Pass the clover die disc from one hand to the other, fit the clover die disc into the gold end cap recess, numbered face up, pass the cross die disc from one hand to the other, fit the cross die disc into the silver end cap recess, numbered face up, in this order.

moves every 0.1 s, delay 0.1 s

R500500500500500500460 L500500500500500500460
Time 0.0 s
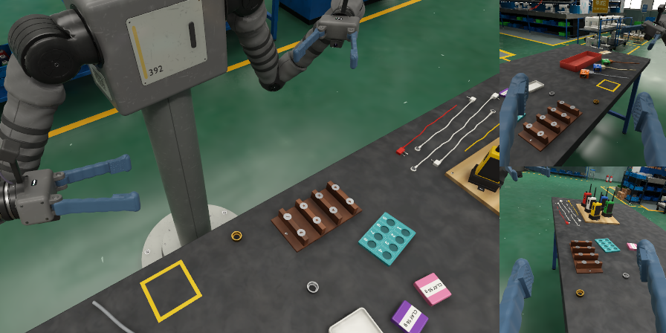C549 R450623351593515533537469412124e357671379 L546619438461507408409512539124e522681512

R501500500501500501460 L502502498501499500460
R503501500503501502460 L504505494502498500460
R507502500507503505460 L509512487505495501500
R511504500512505508460 L515519480509491502500
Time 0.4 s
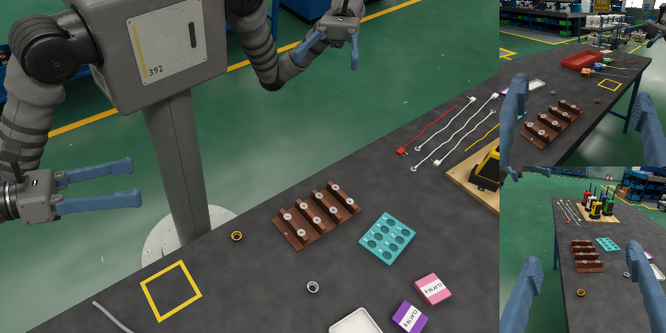C549 R451623351593516533537471412086e357671379 L546620437462508408409512539117e522681512

R515506500516506511460 L521526472512488502464
R517507500519507513470 L524531467515485503500e503499500
R519507500520508514500 L527534464516484503500e505499498
R519507500520508514500 L527535463516483503500e507499496
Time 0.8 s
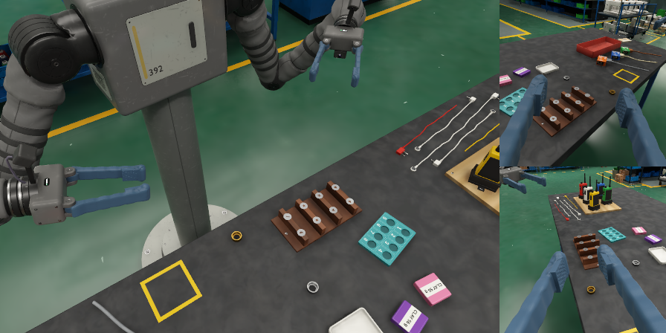C549 R455625351593521531533491406036e357670377 L553628429473519406404505528084e523681513

R519507501520508514500 L526535464517483503500e509498495
R519507500520508514500 L523535464517482502500
R519507500520509514500e511496483 L519534466517482502500
R519507500520509514500e512496482 L515533467517482502500
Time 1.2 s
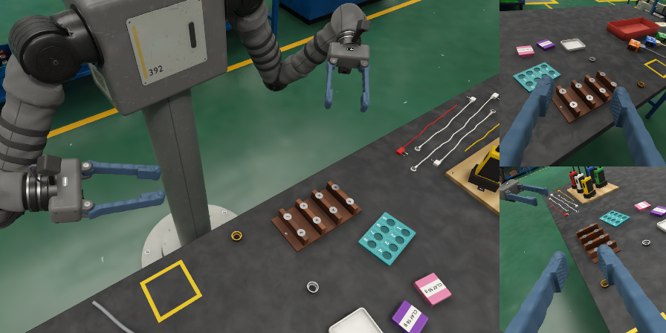C549 R462628351591530528523520405036e360668371 L561641415491538408400497509070e526680511

R518507501521509514500e513495481 L511531469517483503500
R518507501521508514500e513494480 L506530470517483503500e525490498
R518507501521508514500e514493479 L500529472517483503500e533484502
R519507501520508514500e516493479 L496528473517483503500e547472510
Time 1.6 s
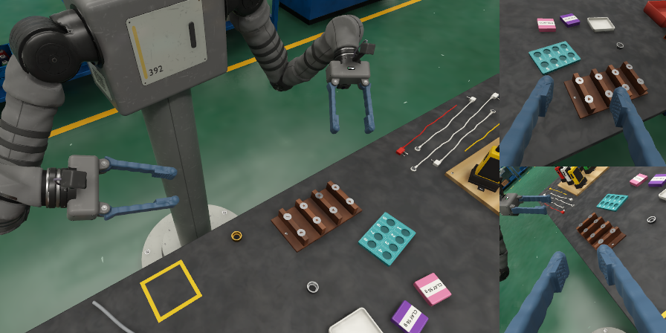C549 R468630351588538528509544410036e364667365 L563651406505554416401494490070e534678509

R517506501518507513500e515494481 L493524476515484502500e562456518
R514505500515506511500 L491519481512487501500e573439524
R511504500513505509500 L490516486509490501500e578423524
R509504500511505508500 L489514488508492502500e579408515
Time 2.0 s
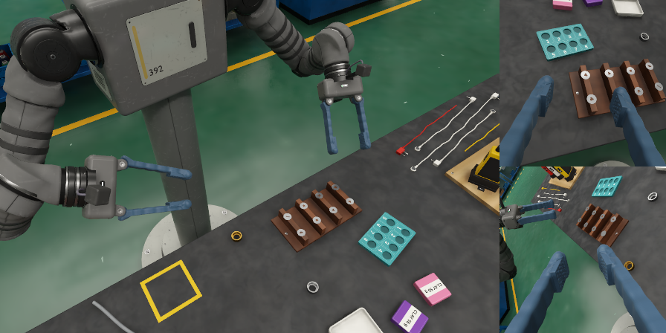C549 R473631351585544529498558419036e368665360 L561657399516565426403495475070e548667513

R509503500509504507500 L490513490507493502500e571406504
R507502500508503505500 L492511493506494502500e557413494
R506502500506503504500 L496510498505494502500e543424491
R505502501506503504500 L496509498505495503500e533434486
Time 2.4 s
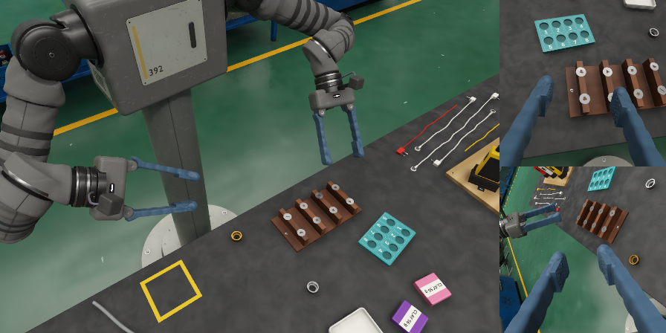C549 R476632351583547530489567426036e372664357 L557661395521571433406497467070e575634513

R505502501505502504500 L497508498505495503500e527440482
R505502500505502504500 L497508497505495502500e522446479
R505502500505502503500 L497507497505495502500e518453476
R505502500506502504500 L497508496505495502500e515458473
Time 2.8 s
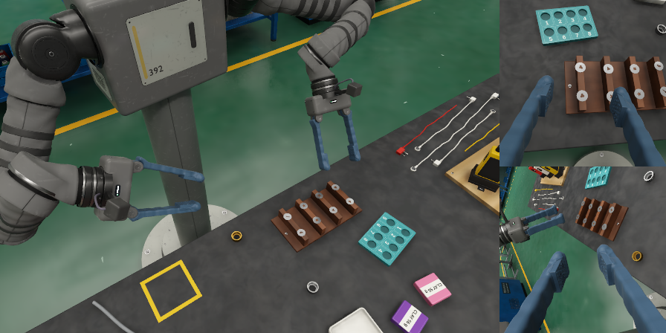C549 R477633351582549531485570430036e373663355 L556663394523574437408496462070e581621509

R508503501509504506500 L493511493507493502500e514459458
R511504501512505508500 L491515489510491502500e512467444
R511504501513505508500 L490514489510491501500e508478444
R509503500511504507500 L492511491509492501500
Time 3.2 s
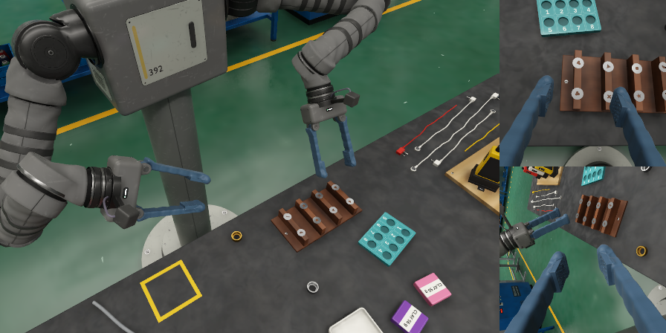C549 R480634351580551533478575438036e376663354 L554666391526579445411497454070e586608497

R506502500507503505500 L494507495
hold
hold
L500500500
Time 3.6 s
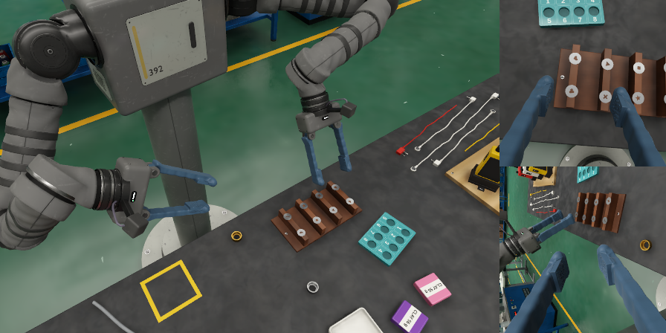C549 R482635351578552534472579445036e379662352 L552669390528583452414500449070e587606485

hold
hold
L505506498500499500463
L509513497e500499498
L513522496501498500500e501492495
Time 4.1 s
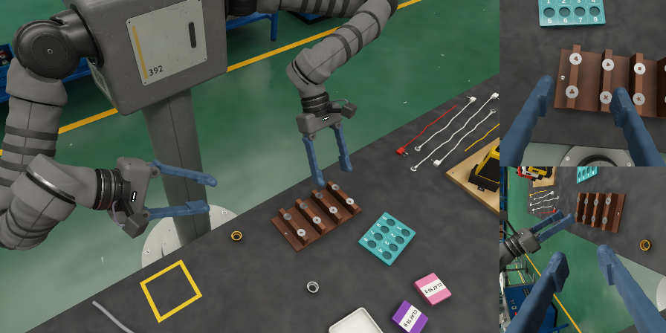C549 R482635351578552534472579445036e379662352 L553670389529583452414500449070e587606485

L514527495500497500500e501483491
L511526496500498500500e501478487
L507522498e500476486
L504514500e500481489
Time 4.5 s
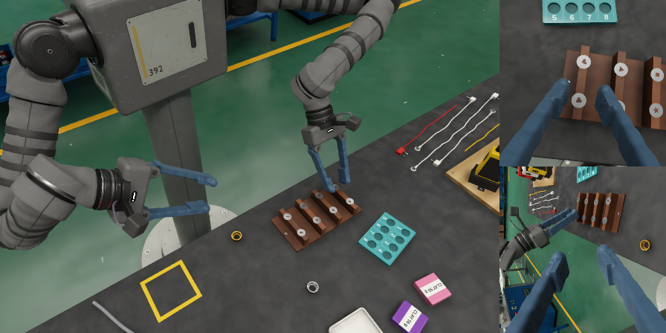C549 R482635351578552534471578445036e379662352 L557678388530583453415500447033e587602483

hold
hold
hold
hold
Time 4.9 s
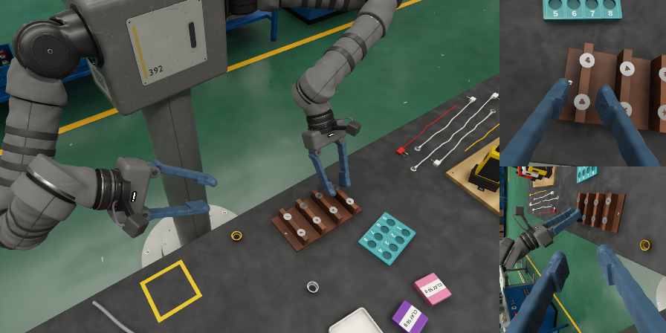C549 R482635351578552534472578445036e379662352 L557680388530583453415500447033e587598480

hold
L500500500500500500481
hold
hold
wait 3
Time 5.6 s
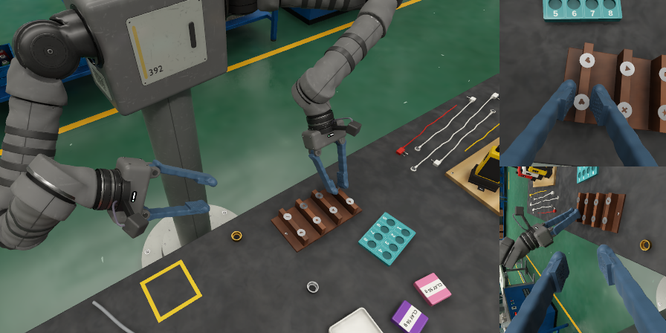C549 R482635351578552534472579445036e379662352 L557680388530583453415500447017e587597480

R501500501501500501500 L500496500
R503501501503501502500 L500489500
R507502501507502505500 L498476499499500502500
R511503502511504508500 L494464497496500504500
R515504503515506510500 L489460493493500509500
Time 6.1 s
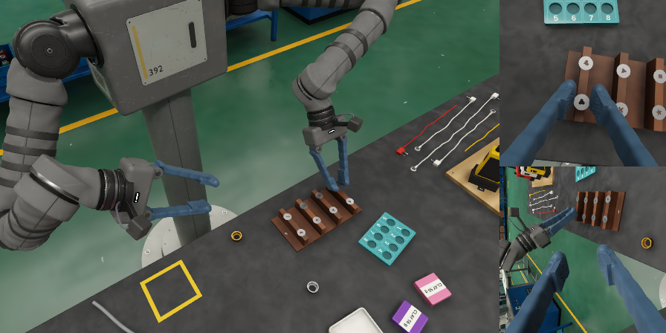C549 R483635352577553536469580449036e380662351 L557676388529583452415499447017e587596481

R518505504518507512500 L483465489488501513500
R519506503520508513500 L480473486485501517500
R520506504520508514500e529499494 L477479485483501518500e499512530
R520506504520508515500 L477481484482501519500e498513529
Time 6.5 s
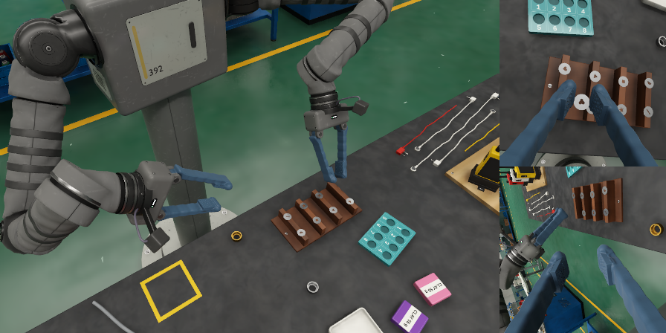C549 R488637353573555541455583468036e387661349 L552665384518580442417481448017e587595488

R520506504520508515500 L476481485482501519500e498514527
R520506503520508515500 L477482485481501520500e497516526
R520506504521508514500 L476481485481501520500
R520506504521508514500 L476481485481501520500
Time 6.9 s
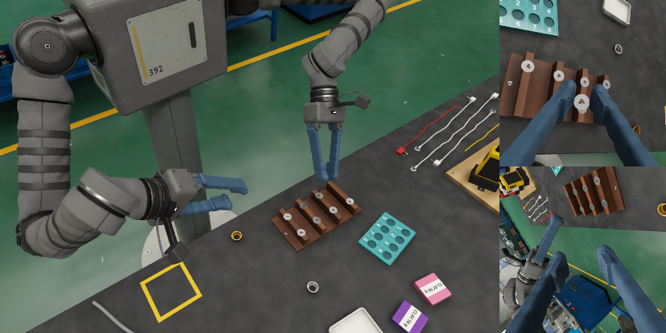C549 R495639354568557547440579491036e396661347 L545659380502569428423455455017e587599496

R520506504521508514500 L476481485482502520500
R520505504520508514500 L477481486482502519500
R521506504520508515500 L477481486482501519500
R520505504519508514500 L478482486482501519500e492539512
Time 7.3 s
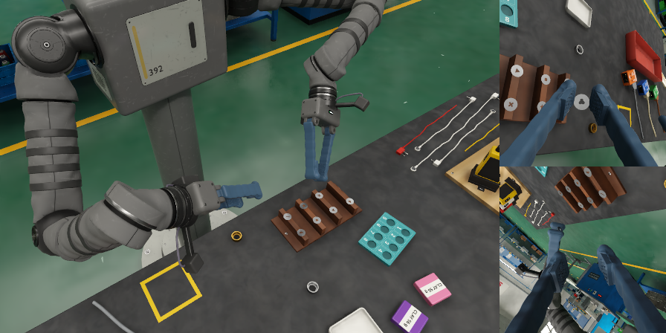C549 R502641355563555555427567517036e406661347 L536653374486550415436430468017e585607502

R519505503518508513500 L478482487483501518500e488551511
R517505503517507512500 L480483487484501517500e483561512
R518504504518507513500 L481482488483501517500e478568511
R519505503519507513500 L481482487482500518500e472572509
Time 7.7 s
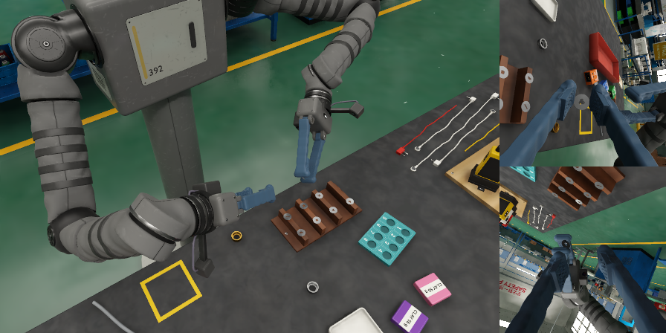C549 R507642356560552560422553532036e411661348 L530648370478534409449416481017e583619504

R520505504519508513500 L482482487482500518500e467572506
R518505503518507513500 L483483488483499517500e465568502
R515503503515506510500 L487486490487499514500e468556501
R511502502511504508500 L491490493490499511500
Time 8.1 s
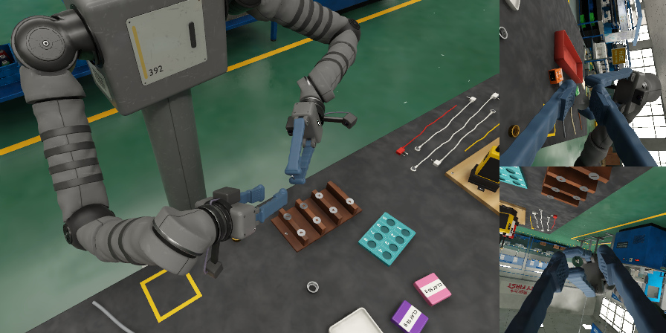C549 R514644357558547567418531549036e419662351 L523642366473510404468405499017e572644505

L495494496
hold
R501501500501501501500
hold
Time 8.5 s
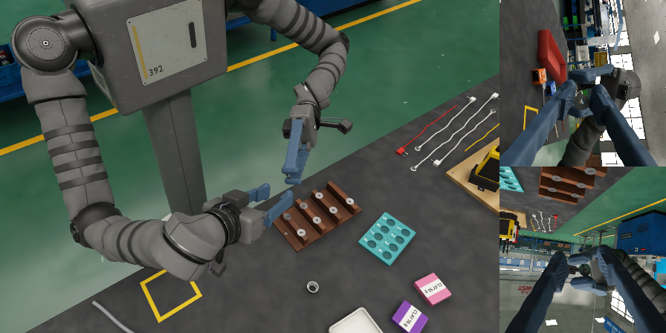C549 R515644358557546568418525552036e421662352 L522640365473504404474404504017e568650505

hold
hold
R501500501500502499500
R501500503501505499500
R502500506503510499500e500518521
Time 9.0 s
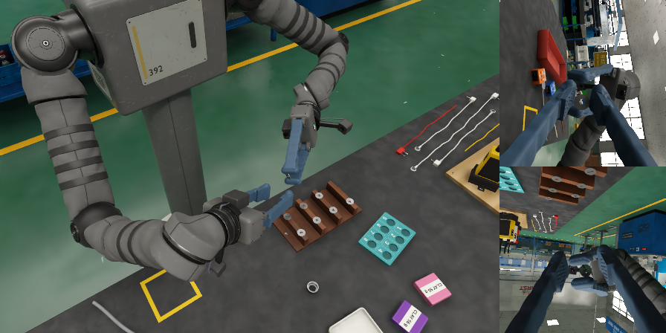C549 R515644357558545568419525553036e421662352 L522640365473504404474404504017e568650505

R502500508504515499500e500524530
R503500510505519499500
R503500511506521499500
R503500512506522499500e494528542
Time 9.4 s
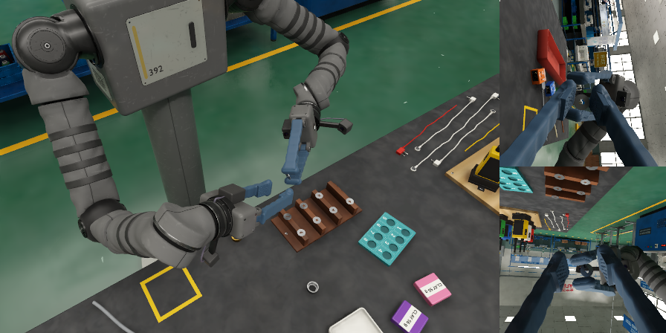C549 R516644360567543561427523564036e421669360 L522640365473504404474404504017e568650505

R504499512506522499500e491525538
R506498512505519499500e492519531
R510497512504514499500e496513523
R512497511503508499500e499506513
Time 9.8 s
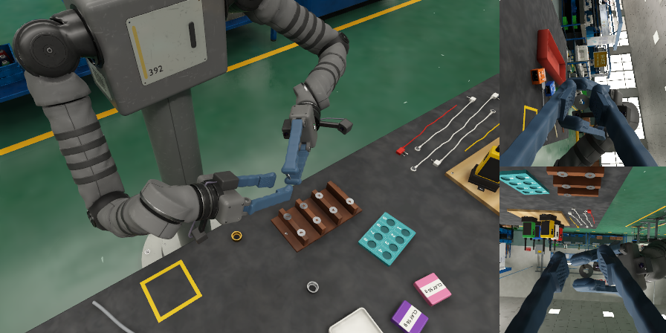C549 R517644363580539545445519581036e419677372 L522640365473503404474404504017e568650505

R511497509e501502504
R508498506e501500500
hold
hold
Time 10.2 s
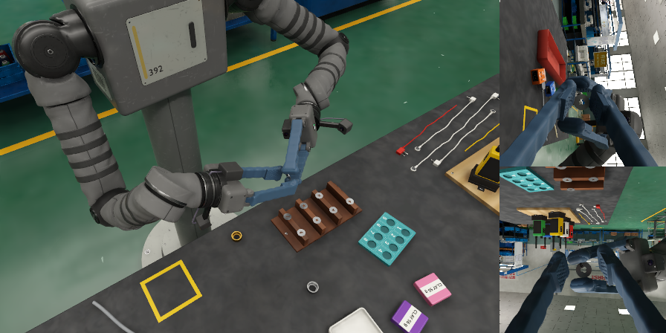C549 R521643366584537541451518585036e419678375 L522640365473504404474404504017e568650505

hold
hold
R500499499
R500499498
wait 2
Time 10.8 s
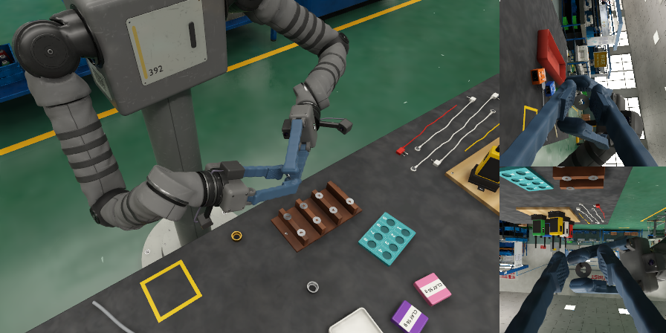C549 R521643367584537541451518585036e419678375 L522640365473504404474404504017e568650505

hold
R499500500500501500478
hold
hold
R500500500500500500500
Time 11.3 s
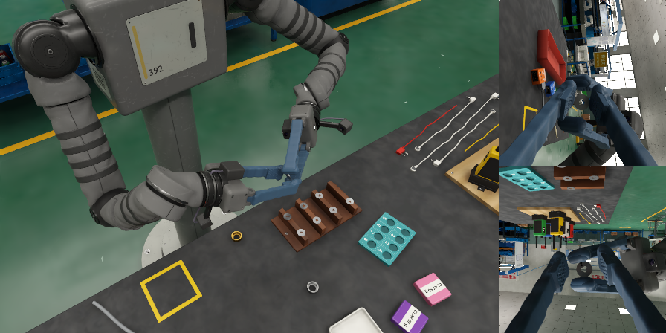C549 R521643366584537540451518585036e419678375 L522640365473504404474404504017e568650505

hold
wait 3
L500500500500500500515
hold
hold
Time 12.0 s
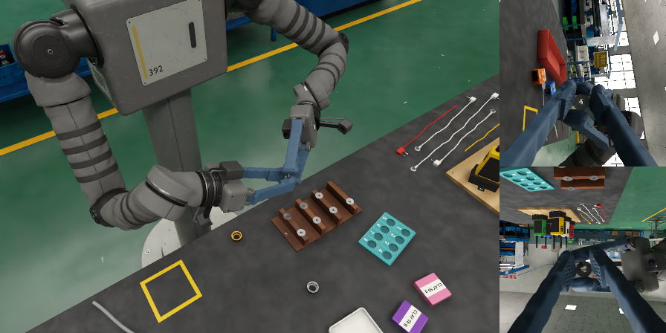C549 R521643366584537540451518585017e419678375 L522640365473504404474404504017e568650505

hold
hold
hold
R497501498 L501500501
R491502494 L503499502
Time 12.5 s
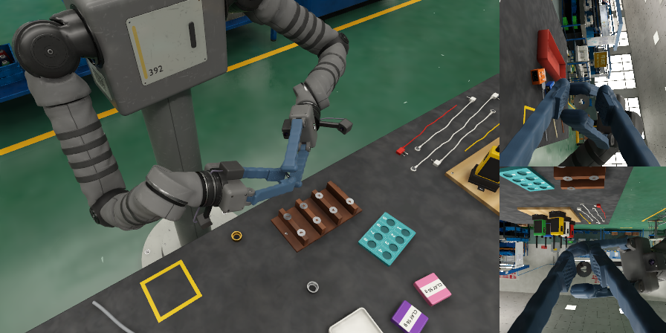C549 R521643366584537540451518585017e419678375 L522640365473504404474404504033e568650505

R483505490498498500500 L508498505e501496508
R476508487494495499500 L513496508e502492513
R475511488489492499500 L519496512500500499500e506484518
R479512492484488498500 L524497516502500497500e511473522
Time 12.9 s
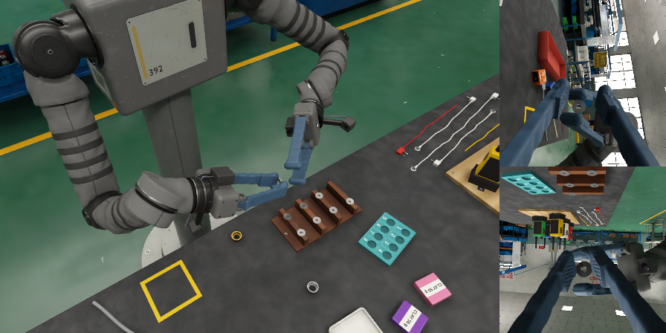C549 R515645363583538541448523582017e413678372 L525639367473504404473404504033e569648509

R484512497481486498500 L523501516504500495500e513468520
R487512499480485498500 L519505513507501492500e513470514
R488511500479485498500 L512509509508501490500
R489511500479485498500 L508511507509501489500
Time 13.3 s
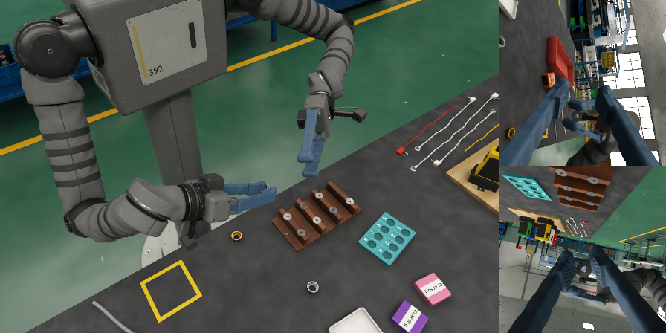C549 R510648362578545544439538569017e408676366 L531640371473510404468405499033e572641513

R489511501479484498500 L505513506510501488500
R489511500479484498500 L505512505510501488500
R489512500479484498500 L505513505510501488500
R489511500479485498500 L505513505510500488500
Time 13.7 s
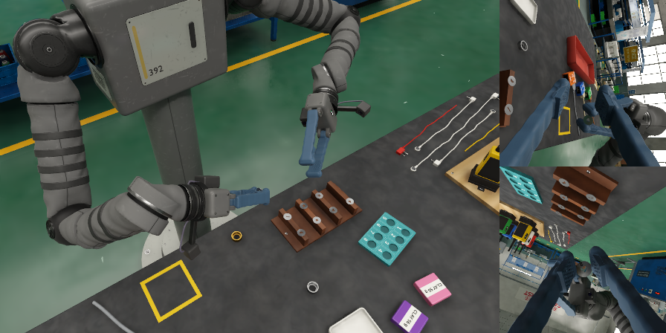C549 R507652362571554546429553547017e403671359 L533643373474523406456411490033e575634514

R489511500479485498500 L505513505511500488500
R489511499479485498500 L505512505511500487500
R489511499479485498500 L505512505511501487500
R489511499479484498500 L505512506510501488500
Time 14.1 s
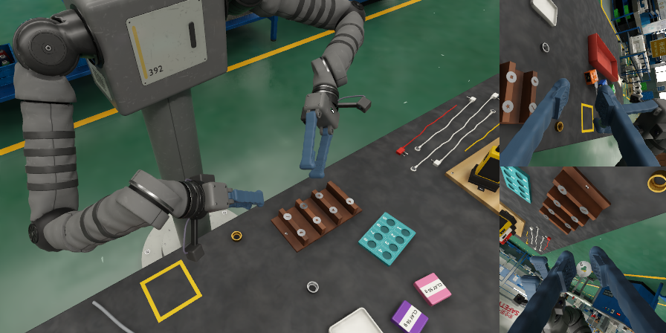C549 R503656362564564543425563518017e397665351 L535648375479538410443420480033e578629512

R490511499479484498500 L505512505510501488500
R490511499479485498500e490486487 L505513506510501488500
R490511499479485498500e490487488 L505512505510501488500
R489511500479485498500e490487489 L505513506510500488500
